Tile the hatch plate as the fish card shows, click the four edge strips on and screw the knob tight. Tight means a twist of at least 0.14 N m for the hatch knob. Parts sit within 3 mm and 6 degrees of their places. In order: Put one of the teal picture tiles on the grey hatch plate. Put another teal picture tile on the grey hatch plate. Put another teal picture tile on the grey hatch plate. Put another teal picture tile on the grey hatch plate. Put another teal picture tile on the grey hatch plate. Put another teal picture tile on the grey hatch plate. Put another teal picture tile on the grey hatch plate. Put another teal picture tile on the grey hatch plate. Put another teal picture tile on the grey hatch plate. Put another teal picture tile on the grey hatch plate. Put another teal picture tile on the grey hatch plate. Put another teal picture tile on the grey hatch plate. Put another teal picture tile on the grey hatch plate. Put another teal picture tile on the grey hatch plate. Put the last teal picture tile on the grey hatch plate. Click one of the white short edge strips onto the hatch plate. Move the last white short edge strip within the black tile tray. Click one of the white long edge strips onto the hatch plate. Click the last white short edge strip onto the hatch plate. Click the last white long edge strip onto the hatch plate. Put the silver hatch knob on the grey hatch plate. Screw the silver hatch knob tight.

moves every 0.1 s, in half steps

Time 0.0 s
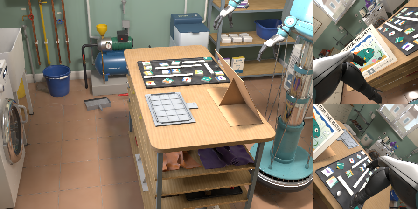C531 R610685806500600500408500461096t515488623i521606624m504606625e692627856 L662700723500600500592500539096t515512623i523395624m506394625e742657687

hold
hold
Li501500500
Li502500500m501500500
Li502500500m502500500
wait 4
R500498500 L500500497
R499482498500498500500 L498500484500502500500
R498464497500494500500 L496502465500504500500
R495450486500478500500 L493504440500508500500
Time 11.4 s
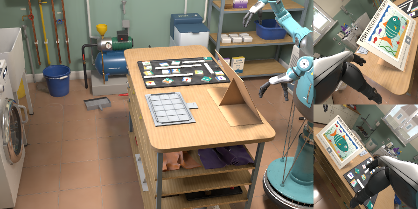C531 R654672783500600500409500458096t515488623i521606624m504606625e716675821 L640706615500600500594500465096t515512623i523394624m506394625e700696556

B499571440
B499572438
B498572438
B498571439
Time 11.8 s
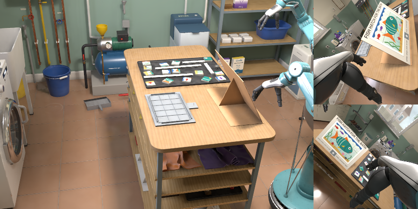C531 R674672767500600500403500476096t515488623i521606624m504606625e742675793 L630706604500600500586500448096t515512623i523394624m506394625e678696536

B498570440
B498568441
B498566443
B498563446
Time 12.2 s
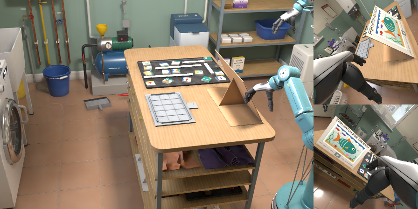C531 R691672749500600500400500493096t515488623i521606624m504606625e763675762 L618706597500600500575500434096t515512623i523394624m506394625e653696521

B498559449
B498554453
B498550457
B498545461
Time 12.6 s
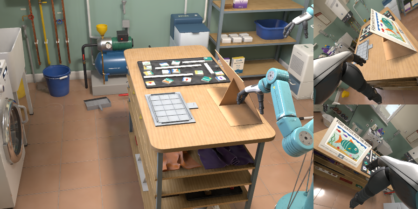C531 R702672732500600500400500508096t515488623i521606624m504606625e775675734 L607706592500600500564500423096t515512623i523394624m506394625e631696512

B498540466
B498534471
B499527477
B499520482
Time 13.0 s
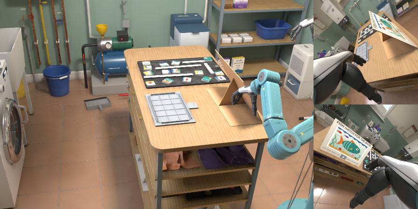C531 R707672720500600500401500517096t515488623i521606624m504606625e780675716 L600706590500600500557500418096t515512623i523394624m506394625e616696508

B499514488
B499508493
hold
B500503498
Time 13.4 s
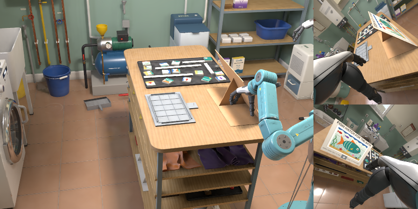C531 R708672717500600500402500520096t515488623i521606624m504606625e781675711 L598706590500600500555500417096t515512623i523394624m506394625e612696508

B501507496
B502512493
B502517490
B502521487
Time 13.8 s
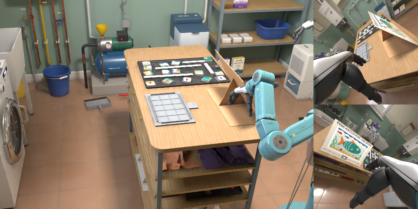C531 R708672715500600500402500522096t515488623i521606624m504606625e781675707 L595706589500600500553500415096t515512623i523394624m506394625e608696506

B503524485
B504527483
B504531481
B505535479
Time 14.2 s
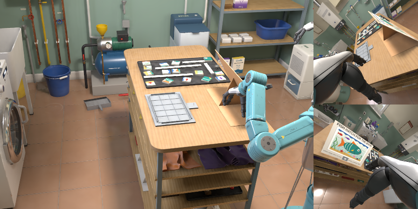C531 R707672707500600500404500527096t515488623i521606624m504606625e779675695 L588706587500600500549500413096t515512623i523394624m506394625e596696504

B505538477
B506541474
B507544472
B507548470
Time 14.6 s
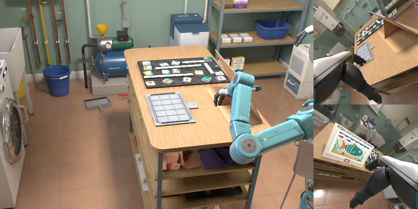C531 R704672695500600500406500534096t515488623i521606624m504606625e775675677 L576706585500600500542500409096t515512623i523394624m506394625e578696501

B507551468
B508554467
B509556465
B509559463
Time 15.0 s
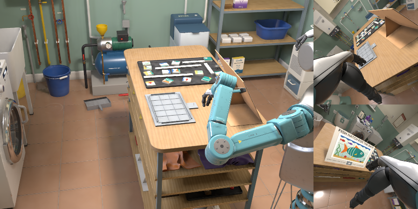C531 R699672679500600500410500543096t515488623i521606624m504606625e768675655 L560706583500600500533500405096t515512623i523394624m506394625e554696500

B509561462
B509563461
B510565459
B511567458
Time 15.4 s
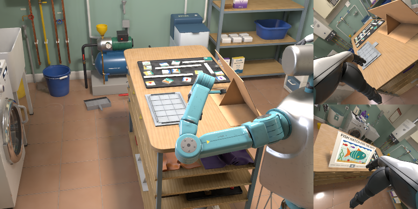C531 R691672662500600500416500554096t515488623i521606624m504606625e757675629 L542706582500600500521500402096t515512623i523394624m506394625e525696501

B511569457
B511570457
B511572456
B511573455
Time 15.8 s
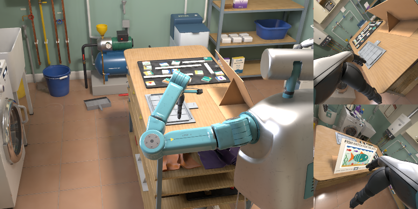C531 R680672643500600500424500565096t515488623i521606624m504606625e740675603 L521706585500600500508500400096t515512623i523394624m506394625e494696506

B512573454
B512573454
B512574454
B512574454
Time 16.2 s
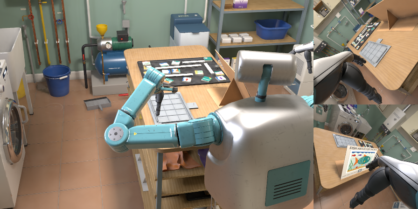C531 R666672626500600500434500575096t515488623i521606624m504606625e720675577 L501706591500600500494500400096t515512623i523394624m506394625e462696517

B512574454
B512574454
B512573454
B511572454
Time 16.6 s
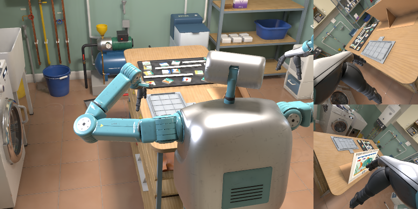C531 R649672611500600500445500583096t515488623i521606624m504606625e695675555 L480706599500600500480500402096t515512623i523394624m506394625e432696531

B511572455
B511571456
B511569457
B511567458
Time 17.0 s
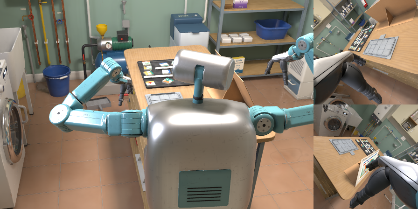C531 R633672600500600500455500589096t515488623i521606624m504606625e670675537 L465706608500600500468500405096t515512623i523394624m506394625e405696549

B510566459
B510564460
B509562462
B509560463
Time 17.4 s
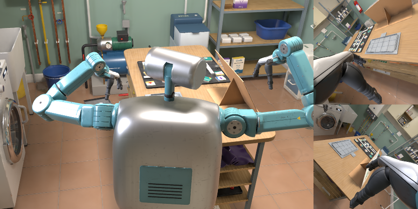C531 R613672590500600500468500595096t515488623i521606624m504606625e644675524 L448706622500600500455500411096t515512623i523394624m506394625e383696569

B509557465
B508554466
B507551468
B507549470
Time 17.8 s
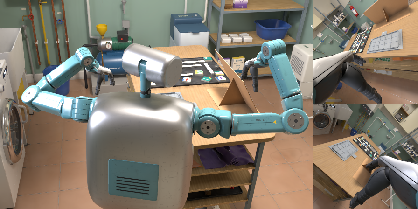C531 R598672584500600500478500598096t515488623i521606624m504606625e622675515 L436706633500600500446500416096t515512623i523394624m506394625e367696587

B507546472
B506542473
B505539475
B505535478
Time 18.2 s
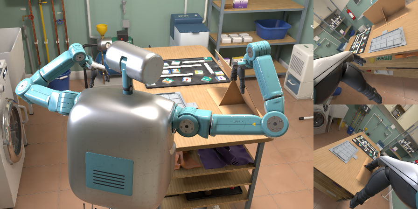C531 R585672581500600500486500599096t515488623i521606624m504606625e603675510 L428706643500600500439500421096t515512623i523394624m506394625e355696603

B504532481
B504528483
B503524485
B503521487
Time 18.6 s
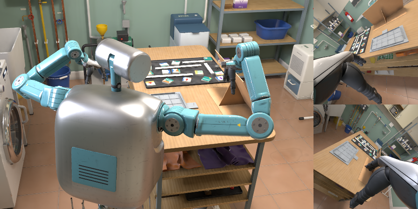C531 R577672579500600500492500600096t515488623i521606624m504606625e591675508 L423706650500600500435500424096t515512623i523394624m506394625e348696614

B502517489
B501513492
B501509495
B501505497
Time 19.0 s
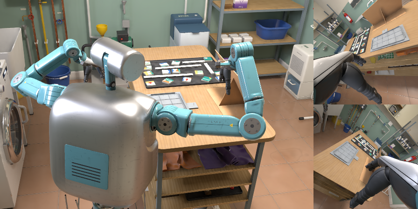C531 R572672579500600500494500600096t515488623i521606624m504606625e585675507 L421706653500600500433500426096t515512623i523394624m506394625e345696619

hold
hold
hold
hold
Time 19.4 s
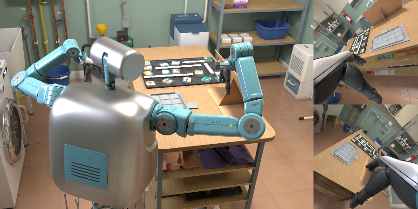C531 R572672579500600500495500600096t515488623i521606624m504606625e584675507 L421706653500600500433500426096t515512623i523394624m506394625e345696619

hold
B501501498
B504506492
B508514483
B513522473
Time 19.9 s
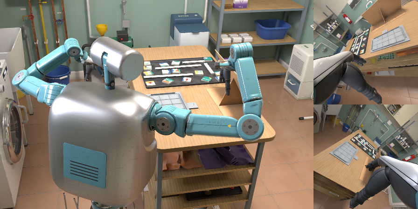C531 R572672578500600500497500600096t515488623i521606624m504606625e582675506 L423706656500600500431500428096t515512623i523394624m506394625e345696624

B518528464
B522534455
B526540447
B529545441
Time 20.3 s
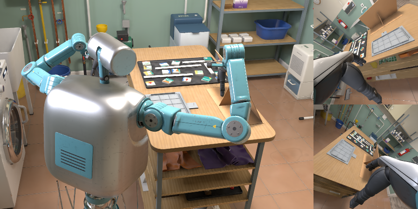C531 R567672575500600500510500599096t515488623i521606624m504606625e568675502 L429706672500600500422500437096t515512623i523394624m506394625e349696651

B532549435
B535552430
B538555427
B539556425
